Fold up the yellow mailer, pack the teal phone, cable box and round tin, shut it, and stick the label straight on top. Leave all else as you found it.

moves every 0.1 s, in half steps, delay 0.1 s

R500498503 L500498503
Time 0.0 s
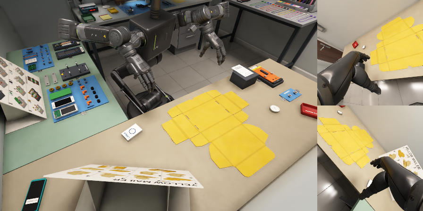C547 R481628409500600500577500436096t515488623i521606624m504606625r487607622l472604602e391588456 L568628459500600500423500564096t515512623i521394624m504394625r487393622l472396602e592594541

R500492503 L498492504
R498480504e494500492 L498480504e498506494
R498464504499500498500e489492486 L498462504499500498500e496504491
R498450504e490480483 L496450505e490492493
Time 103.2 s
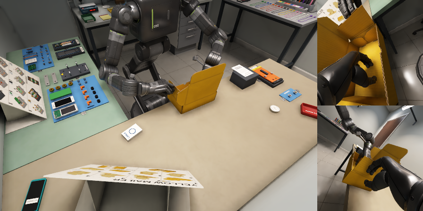C547 R512657422554582518578443526023t515528625i523565626m507565625r490540566l478539559e423654460 L552677442500600500567500574035t515479624i523429625m506428625r490460567l478461559e595632531

R539514518501500494500 Li501492501
R533524517501500494500 Lt500498500i500498501r500500499
R524532512i501505501 Lt500490499i500504500m500504499r500500497l501499499
R518532507i501506501 Lt501483497i499508499m500508498l501500497
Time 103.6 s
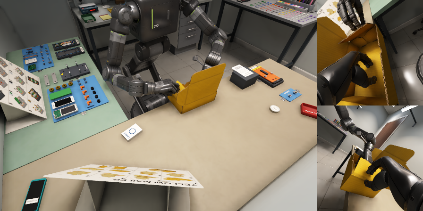C547 R519660426557580519576440526021t515528625i523561624m507566625r490540566l478539559e427657463 L552677442501600500567500574036t515479624i524427625m506429625r490460566l479461559e595632531

R512528503497500510500i501507502 Lt501481496i499510499r500500497l501500497
R512526503493500520500i501505501 Lt501487497i499509499r500500497l501500497
R512522503492500529500t500502499i500501500 Lt499512502i500499501m500494502r500500502l500500502
R512520503490500530500i500498499m499499500 Li501497501r500500502l500500502
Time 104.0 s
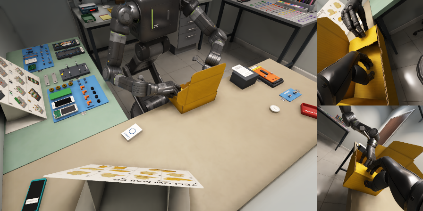C547 R520664426550585516581448528026t515526625i524568626m507567625r490540566l478539559e428656462 L551677441500600499567501575014t516462621i523431624m506436623r490460562l479461556e595633531

R511520504490500533500t500503499 Lr500499503
R511520504490500533500t500502500i500499500m499500500 Lt499510502i501497502m500496501r500500502l500500502
R510522503491500532500t501508498i499497499m500496499r500500499 Lt499510502
R510520503491500532500r500500498l500500498 Lt499510502m500496501
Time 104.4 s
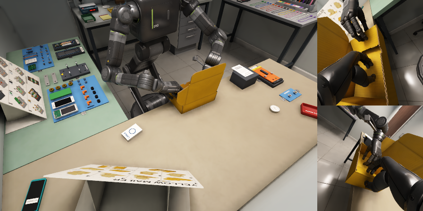C547 R521667426528596509591471531027t514525624i524566625m506568625r490540566l478539559e429652455 L552677441500600499566501575029t515473623i524429625m506429625r490460566l479461559e595633531

R508520501491500532500r500500497 Lt499510502
R510522503490500530500t502509499i500499500l501500497 Li501497501
R507518502493500520500t502510498i500499500r500501498 Lt499509501
Rt502511498m500496499r500501498l500501498 Li500496501
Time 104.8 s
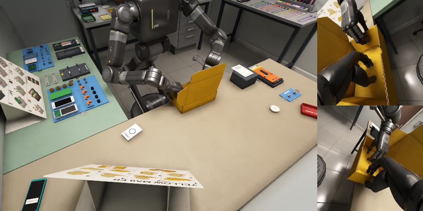C547 R521670426509600502594490532024t514526624i523564624m506566624r490540563l479539556e433650450 L552677441500600500566500575034t515477624i524429626m506427625r490460566l479461560e595633531

Rt502512497i500498499r500501498 Lt499508501m500500501
Rt502513497i500497499l500501499
Rt503514497m500495499r500500498l500500499
Rt503514497r500501498l500500498 Lm500501500
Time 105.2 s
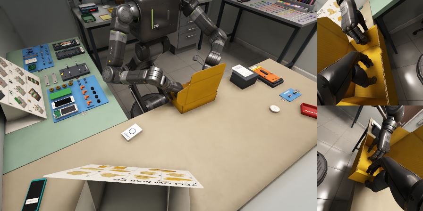C547 R521670426509600502594491532022t514527624i523563624m506565624r490541561l478540555e433649450 L552677441500600500567500575037t515480625i524429626m506427626r490460566l479461560e595632531

Rt503515496i499497499m499495498r500501498 Lt500504500
Rt503516496i499497499m499495498r499501498l500501498 Lt500503500i501495500
Rr499501498 Lm500501500
Rt503514497i500498500m500496499r500501498l501501498 Lt501502500
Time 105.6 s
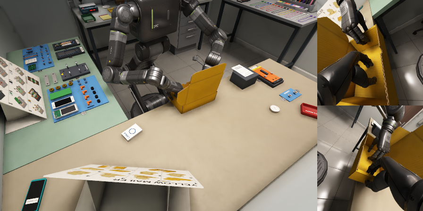C547 R521670426508600502594491532019t514529624i523561624m506564624r490542558l478541553e433649450 L552677441501600500567500575038t514481625i524429625m506427625r490460566l479461560e595632531

Rt503513497i500499500r500501498 Lt501501501
R504506502501498502500t503520494i500495499m500493498r500500499 Lm500502501
R503504500500494503500t504521493m500493497r500499501l500500501 Li500495501
R502504499500490503500t504523493i499493498m500491497l500499502 Lt501500500m500503500
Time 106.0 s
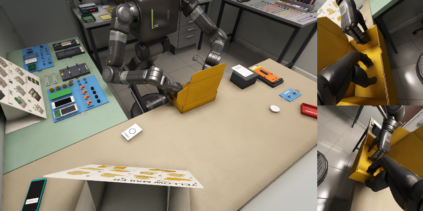C547 R521670426507600502594493534016t514530623i523560624m506563624r490543557l479542551e433649449 L552677442501600500567499574038t515480625i524428625m506427625r490460566l479461560e595632531

R500502497500490503500t504522493
R500500497501490504500t503523492i499493497m499491496r500500501 Lt501499500m500503500
R498500497501490504500i499491497m499490496 Li500497501m500503500
R499498496500492503500t502525491i499488496m499488495 Lt501499500
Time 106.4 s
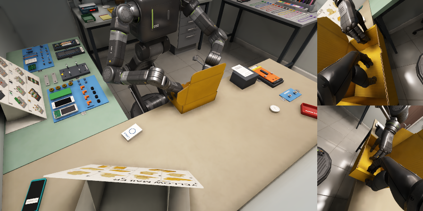C547 R520670426505600502592495540015t515532623i523561624m506563624r490542559l478541553e434648448 L552677442501600500567500574037t515480624i524427625m506429625r490460566l479461560e595632531

Rt502525490 Lt501499500
R498498497502500499500t502526490i498486496m499486495r500500499 Li500499501
R498496497502500493500t502527488m499486494
R498496497506500491500t502528488i497485495m500485494l500501499 Lt501498500i500500501
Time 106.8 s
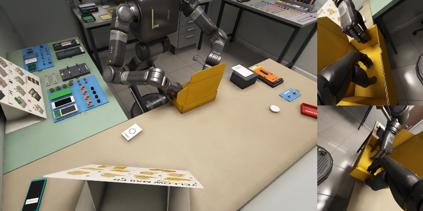C547 R520670425506600503591494542014t516533623i524561625m506563625r490542558l478541553e434647447 L552677442500600500567500574036t515479624i524427626m506430625r490460566l479461560e595632531

R498494497504500489500t502529488i497484494m500484493 Lm500499500
R499492496504500489500t502530487i498483493
R498490497504498489500 Lt501497500i499500500
R499490496506498488500t502531485i498482492m499483491r500501499 Li499501500m500499500
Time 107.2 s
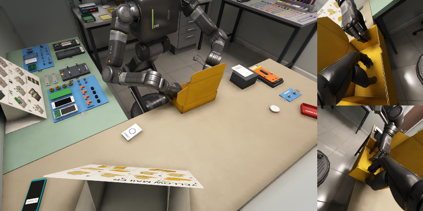C547 R520670425514599506589484542013t516534624i524561625m506562625r490542558l478541552e432649449 L552677442500600500567500575037t515479624i524427626m506429625r490460566l479461560e595633531

R498488497506500488500
R498486497504500489500t502532484i496481492m499482490l501500499 Lt501496500
R498486497504498489500t502533483
R498484497504498489500 Li499502500
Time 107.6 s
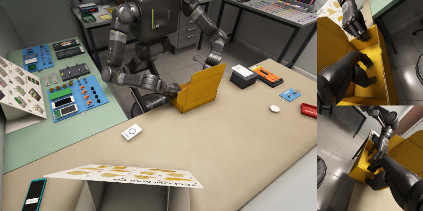C547 R520669425522597510588476542012t516535623i525561625m508562625r490543557l479541552e431650451 L552677442500600500567500574037t515479625i524427625m506429625r490460566l479461560e595632531

R498484497506500488500t502534483i496480491m497481490r500500499
R498484497506500491500 Li499503500
Lt501495499
R499486496500500497500 Lt501494499
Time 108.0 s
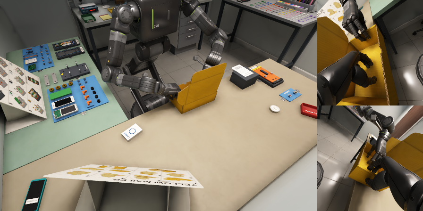C547 R519669425526595513586470541011t514535623i526560625m504562625r490543556l479541551e430650452 L552677442500600500567500574037t515479625i524427625m506429625r490460566l479461560e595632531

hold
Li499504501m500499501
hold
Lm500498501
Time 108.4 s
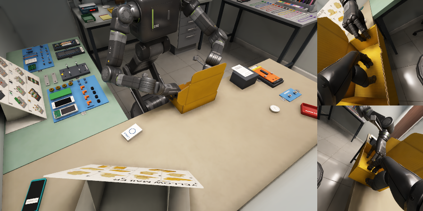C547 R519669425527595514586470541011t514535623i526560625m503562625r490543556l479541551e430650452 L552677441499600499567501574031t516475624i523428626m506429625r490460566l479461560e595633531

Lt500499500
Lt500501500
Rt504534483i494480491 Lt500502501m500498500
hold
R499486496499500496500 Lt500503501i500502500
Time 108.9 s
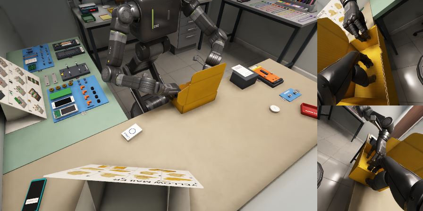C547 R519669425527595514586470541011t514535623i524560625m503562625r490543556l479541551e430650452 L552677441499600499567502575031t516474624i523429626m506428625r490460566l479461560e595633531

R499484496501500492500 Lt499504501m500501500
R499484496503500490500 Lt499505501m500501500
Ri497479490m502480489
Lt499506501i500502500m500501500
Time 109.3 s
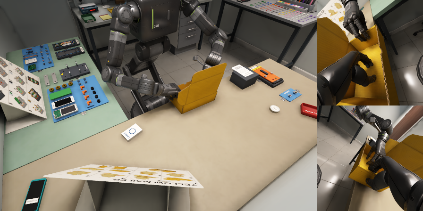C547 R519669425530594515585466541012t513535623i523561625m503562625r490543556l479541551e430651453 L552677441499600499567501575031t516475624i523429626m506428625r490460566l479461560e595633531

hold
Lt499507500
Li500501499
Lt498508500
Li500501500
hold
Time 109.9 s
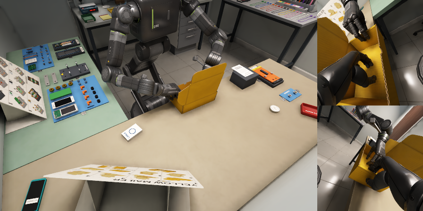C547 R519669425530594515584466541012t513535623i522561625m503562625r490543556l479541551e430651453 L552677441500600499567501575034t515477624i524429625m506428625r490460566l479461560e595633531

Lt498507501i500501501
hold
R499484496502502496500 Li500500501
R498484494504502492500 Lt499505501
R498484494503502490500
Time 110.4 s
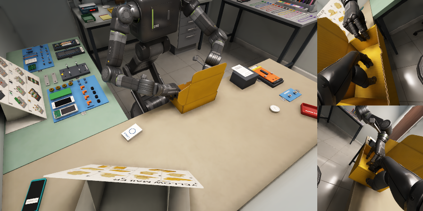C547 R519668425532593517584464541011t513535623i522561625m503562625r490543556l479541551e430651453 L552677441499600499567501575037t514480624i524429625m506428625r490460566l479461560e595633531

Rt504533484i498478490m502479488 Lt500503501m500501501
hold
Ri495478489m500481489 Lt500502501
Rt501535483i490478489m496485492 Lt500501501
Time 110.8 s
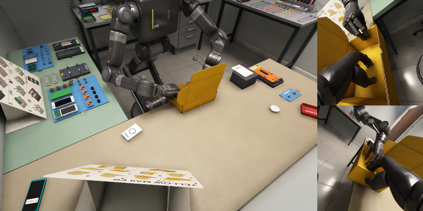C547 R519668425534592516584462539011t516533624i531558624m509560625r490543556l479541551e430652454 L552677441500600499567501574037t514480625i524429625m507428625r490460566l479461560e595633531

Lm499502500
Rt502535482m499484491 Lt500501500
hold
Rt505534483i496479490m498484491 Lt501501500
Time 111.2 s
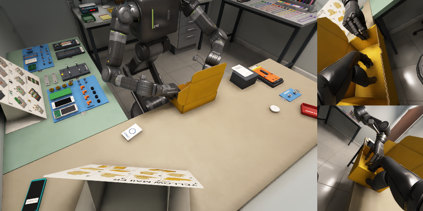C547 R519668425534592517583462540011t513534624i524559625m508561625r490543556l479541551e429652454 L552677441500600499567500575036t514479625i524428626m506429625r490460566l479461560e595632531

Lm500501500
Ri493479489m497485492 Lt501500500
R498486497500498497500t503536482i489478488 Li500502500
R496484498504498492500 Lm501501500
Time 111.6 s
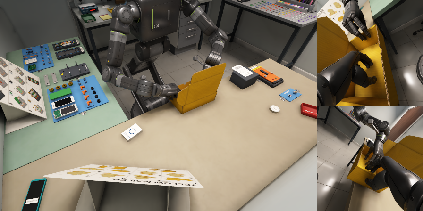C547 R519668425535592517584462539011t515533624i530558624m509560624r490543556l479541551e430652454 L552677441500600500567500574036t515479625i524428626m506429625r490460566l479461560e595632531

R496484498503498490500 Lt501500500
Rt506536482i494479489 Lm501500500
R499484496500500497500 Lt501499500i499503500
hold
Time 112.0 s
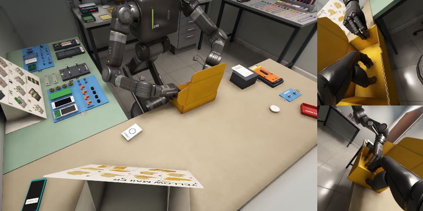C547 R519668425538591518582458539011t514533624i527558624m508560625r490543556l479541551e429652455 L552677441500600499567501575036t515479624i524427625m507430625r490460566l479461560e595633531

hold
Rt506536482i492478488 Lm500499500
Lt501498500i499504500
hold
Rt508536482i495479489 Lm499499500
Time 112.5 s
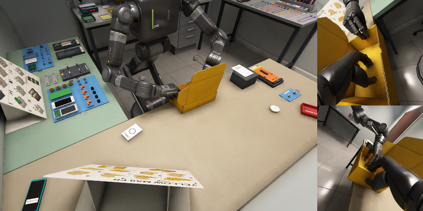C547 R519668425538591518582458539011t514533624i524559624m508560625r490543556l479541551e429652455 L552677441499600499567501575036t515479624i524427625m507429625r490460566l479461560e595633531

Li499505500
hold
R498486497502498496500i489477487
R496484498504498492500 Lt502497500
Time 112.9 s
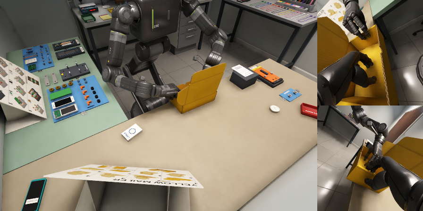C547 R519668425538591518582458539011t517533624i531557624m509560624r490543556l479541551e429652455 L552677441499600500567501574036t515479624i524427625m506428625r490460566l479461560e595633531

R496484498503498490500 Li499506500
R498484497502500493500i494478488
hold
Ri496479490
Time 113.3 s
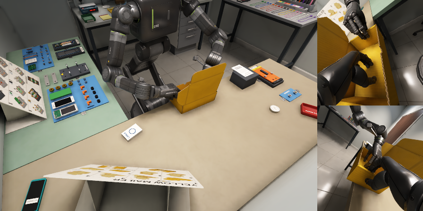C547 R519668425541589520580454539011t515533624i522559624m508560625r490543556l479541551e429653456 L552677441499600499567501574036t515479625i524428626m506428625r490460566l479461560e595633531

Ri499481491
Li499506499
Ri496479490 Lt502496499
Ri500481492 Li499507499
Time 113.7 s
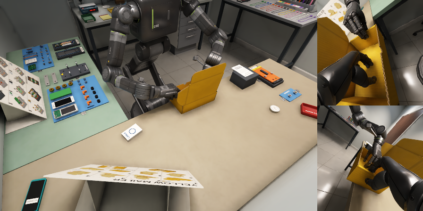C547 R519667425541589520580454539011t515533624i520559624m508560625r490543556l479541551e429653456 L552677441499600499567501574036t515479625i524428626m506428625r490460566l479461560e595633531

hold
Lt502497500
hold
R500486497502500496500 Li499507500
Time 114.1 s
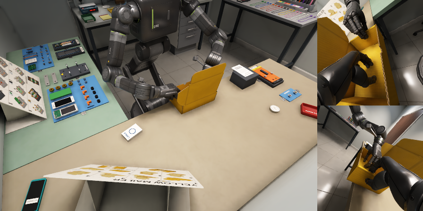C547 R519667425541589520580454539011t514533624i519559624m508560625r490543556l479541551e429653456 L552677441499600499567501575034t516477624i524428625m506428625r490460566l479461560e595633531

R499484496504500492500
R499484496503502490500
Li499508499
Lt500499500
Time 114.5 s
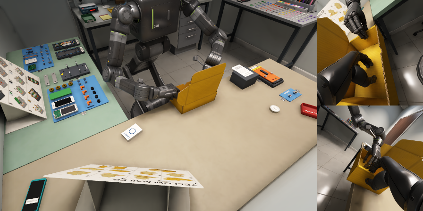C547 R519667425544587522578451538011t514533624i519559624m508560625r490543556l479541551e429653456 L552677441499600499567501575033t516477624i524428626m506428625r490460566l479461560e595633531

Ri501481491m498484491
hold
Lt500500501
hold
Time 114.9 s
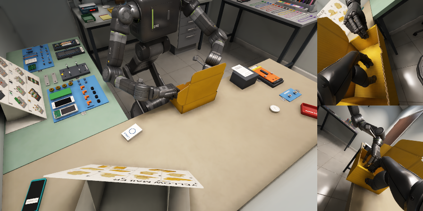C547 R519667425544587521578451538011t516533624i523559624m510560625r490543556l479541551e429653457 L552677441499600499567501575033t516477624i524429626m506428625r490460566l479461560e595633531

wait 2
Lt499501500
hold
R502488499498500501500t502519493i498490496m497492496 Lt499502500
R506492501490498507500t499500500i500500501m500499500
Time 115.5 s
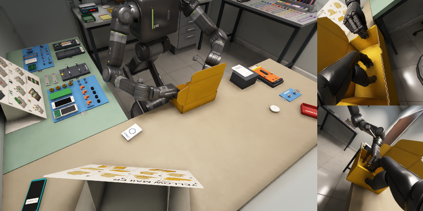C547 R519667425544587521579451537011t516533624i523559625m510560625r490543556l479541551e429653456 L552677441499600500567501575033t516477625i524429626m506428625r490460566l479461560e595633531

R510496503484498512500t500499500i500501500m501501500
R512500503481500514500t500499500i500502500m501502500
R512510503480502517500t500500499i500502499m500502499 Lt499503500
R512514503479502516500t500500499i500502499m500502499 Li499506498
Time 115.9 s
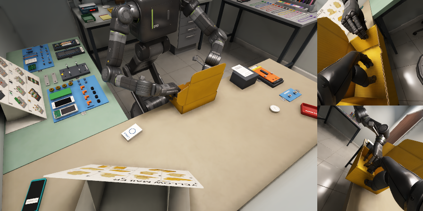C547 R520667425537592513582461542017t516529625i523561625m510562625r490543556l479541551e429652454 L552677441500600500567500575033t515476624i523430626m506428625r490460566l479461560e595632531

R510516503476504515500t499496499i500507500m499505500r500499502l500499502
R510514503474504515500i500507501m499505501r500497504l500498505 Lt499503501i499505499
R510514503474504515500t499498500i500507501m497504501r500498506 Lt499505501i501498501
R510514503475504516500i500505500m497502500 Li501495501m501502501
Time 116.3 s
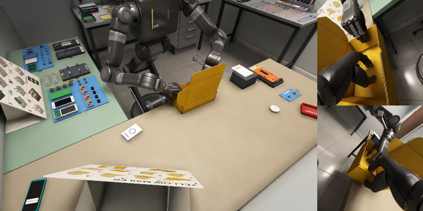C547 R521670425527596496586478545027t516526624i523568625m509568625r490541558l478540553e429651453 L552677442501600500567499575030t515475623i522435624m506427624r490460566l479461560e595632531

R508514501475504516500t500504500i500498500m497497499r500500505l501500504 Lt499506501i501494501
R508514501475504514500t501512498i500492499m499492498r500500501l501500501 Lt498507501i501493501m500503501
R507512502481504512500t502522494i499487497m499488496r500501498l500501499 Lt498507502i501493502
Rt502526492i499488497m500488496r500500497l500500497 Lt498508502i501493502
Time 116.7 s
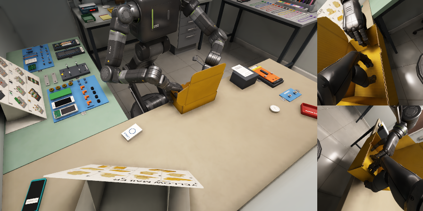C547 R522673424515596477589496545026t515527624i524569625m506567625r490540564l479539558e429651452 L552677441501600500567500575031t516475624i523432624m507427625r490460566l479461560e595632531

R506502501498500501500t502518494i499495498m500494498r500500497l500500498 Li501493501m500503501
Rt501514496i500498500m500496499r500500497l501501498 Lt498509501i501492501
R507502502t501509498i500500501m500498500l501501498
R506502501t501518494i499495499m500494498r499501498l500501498 Lt498509501i501494501
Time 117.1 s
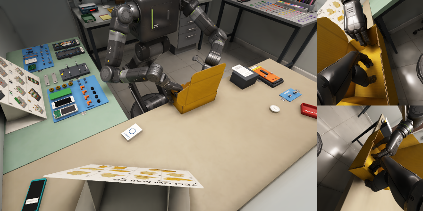C547 R521673424512595473590501544019t515530623i523564624m506563624r490541560l479540555e429651452 L552677441501600500567500575032t516476624i524429625m506428625r490460566l479461560e595632530

R503500500502500499500t503531487i498487496m499488495 Lt498510501
R500500500503498498500t504537482i498484494m499485493r500501498l500501498 Lt497510501
R499498498502498496500t505538482i498483494m499483492r500501498
R499496498502498496500m499483492 Lt497511501m500503501
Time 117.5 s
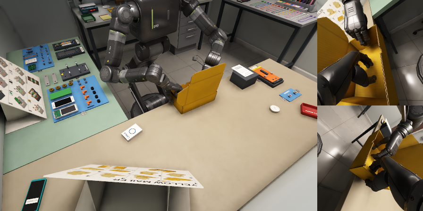C547 R521673424514596474589500545014t515533623i523562624m506562624r490542557l478541552e429650452 L552677441501600500567500575033t516476624i524429625m506428625r490460566l479461560e595632531

R500496500r500501499l500500499
R500496500503500498500m499487494
R502496499 Li500496501m500499501
Rt504535482i498486495m500484494 Li500497501
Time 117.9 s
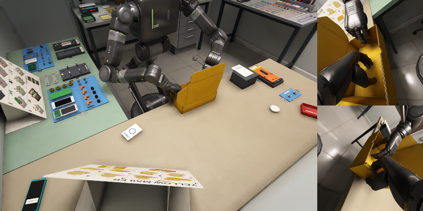C547 R520673424515595474589498545007t516536622i522558623m505558623r490544556l478542551e427650453 L552677442501600500567500575038t514482625i524426625m506432626r490460566l479461560e595632531

Lt499504500i500498501m501497500
R502496499502500496500t503535481 Lt500503500m501496500
R500494497506498491500t503535481e497506510 Lt500502500
R500490497507498490500m500486492 Lt500501500i500498500m500497500
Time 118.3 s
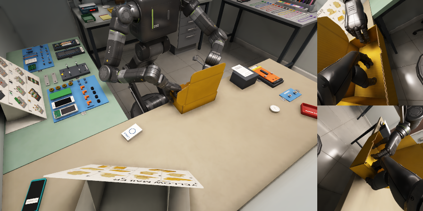C547 R520673424518595476588495546004t516537623i522555623m505556624r490544556l478542551e427651454 L552677442500600500567500575040t514482625i524427626m507429625r490460566l479461560e595632531

R500488497506498488500 Lt501500500
R500486497506498488500 Li499499501
R500486497506498488500 Lt501499500i499500501m499498501
R500486497504498489500t503535481m504485491 Lt501498500
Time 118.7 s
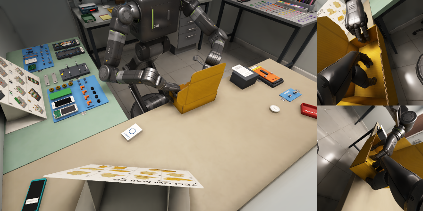C547 R520672424524595480587488548004t515537623i522555623m500556624r490544557l478542551e426651455 L552677442500600500567500575040t514482624i524427625m507428625r490460566l479461560e595632531

R500486497 Lt502497500i499500501
R499488498502502496500 Lt502496500i500501501
Lt502495500
Rt502535481m504484490 Lt502495500
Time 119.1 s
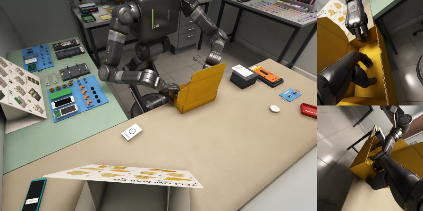C547 R520672424528594482586485549004t515537623i522556623m501556624r490544557l478542551e425651455 L552677441499600499567501574040t514482625i524427626m506428625r490460566l479461560e595633531

R502488499 Lt502494500i499502500
Rt501537480i499486494m502482490 Lt502493500
Ri499485494m497484492 Lm500499500
Lt502494499i499502500
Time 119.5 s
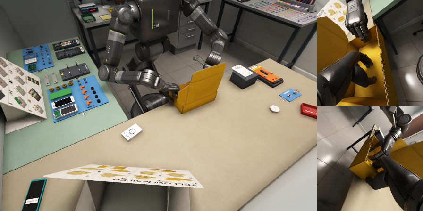C547 R520672423528594481586484548003t515538623i523556624m507556625r490543556l478542551e425651455 L552677441499600499567501574037t515479625i524427626m506428625r490460566l479461560e595633531

R501492502502500503500m499482490 Li499503500m501500500
R503496500506502511500
R503496500509502516500
R503498500510502517500m501481489
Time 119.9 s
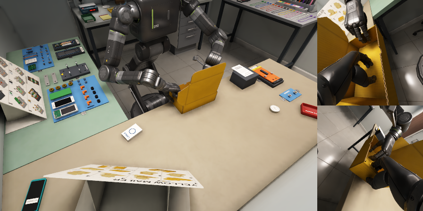C547 R520672423524596484587487547003t514538623i524556624m504557625r490543556l478541551e426651454 L552677441500600499567501574034t516476624i523427625m507428625r490460566l479461560e595633531

R503498500510502517500 Lt501498500i500503500
R503500500510504517500
R503502500512504519500 Lt501499500i500504500
R501504502512502519500
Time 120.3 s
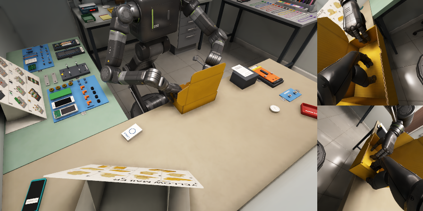C547 R520672423513599490589493545003t513537623i525555624m505556625r490543555l478542551e430649450 L552677441500600500567500575034t516476624i524427626m507428625r490460566l479461560e595633531

R503506500513502520500
R503510500514504519500 Lt500500501i500505500
R501512502512502516500t505538479m499483490 Lm499501501
R500512500508502511500 Lt500501501
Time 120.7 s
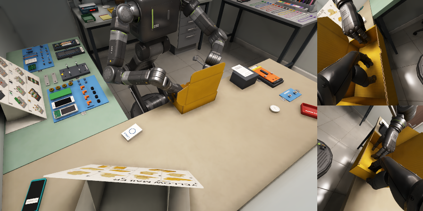C547 R520672424502600495590500543003t512537623i524554624m506555624r490543554l478542551e435647447 L552677441500600499566501575033t516476624i524427626m507428625r490460566l479461560e595633531

Rt506539478m499484491 Lt500502500m499501500
Rt507539478m497486493 Li500506499
R498512501508500504500 Lt500502500
Rm500483490 Lt500502500
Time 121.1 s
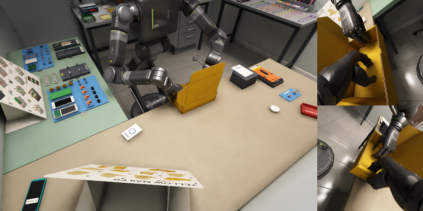C547 R520672424500600496590502543003t512536624i524554624m506555624r490543554l478542551e436647446 L552677441500600499566501575033t516476624i524428626m506429625r490460566l479461560e595633531

Rm499484491 Lt499502500m501499500
R498516501t506532484i496490495m498488494r499500502 Lt499503500
R497522502t505525489i497494497m498493496 Lt499503501i499506499
R497530502507500502500t504520493i498497499m500494498
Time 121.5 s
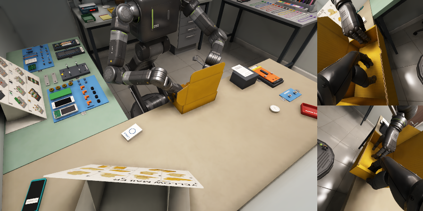C547 R520672424500600496590502543004t512536624i523554624m506555624r490543553l478542551e436647446 L552677441500600499566501575034t516477624i524428625m507429625r490460566l479461560e595633531

R495538504508500501500t505516495i500497499
R494540505t504514496i500498499m500495498
Rt504512496i500499499m499496498 Lt499505501
Rt504511497m499497499 Lt499506501i500501500
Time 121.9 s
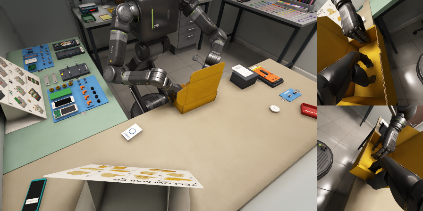C547 R521673424502600496590500543005t512534624i523555624m506555624r490543553l478542551e436647446 L552677442501600500567499575030t515475624i523433625m507427625r490460566l479461560e595632530

Rt504510497i501500500m500498499 Lt499507501i501499500
Li501498501m500502501
Rt503509498 Lt499508501
Rm500498499 Li500497501
Ri499501501 Lt499509502i501495501
Rr500500503 Lm499502501
R494532505t502505499i499500500m500499500r500500502 Li501494501
R494518505t500500499i501499499m500499500r500500501 Lt499510501i500495501
